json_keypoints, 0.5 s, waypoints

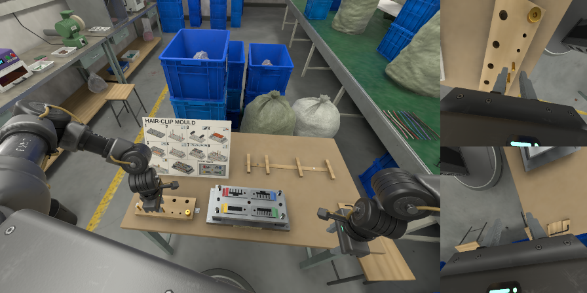R 363 -279 185, 0 0 -100, 100 9 0, 52. L 333 342 93, 0 0 -100, -94 -33 0, 26. Base. Camera 125 22 801, 63 19 -75, 29 -96 0
{"right": {"points": [363.2, -279.2, 304.8, 327.3, -282.4, 184.9, 398.7, -276.2, 184.8]}, "left": {"points": [333.0, 341.8, 213.0, 311.0, 334.2, 93.1, 354.2, 349.3, 92.9]}, "base": [0.0, 0.0, 0.000]}

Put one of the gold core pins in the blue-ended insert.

{"right": {"points": [363.0, -279.2, 304.9, 327.2, -282.4, 184.9, 398.6, -276.1, 184.9]}, "left": {"points": [332.6, 342.7, 185.4, 310.9, 335.0, 65.5, 354.0, 350.1, 65.4]}}
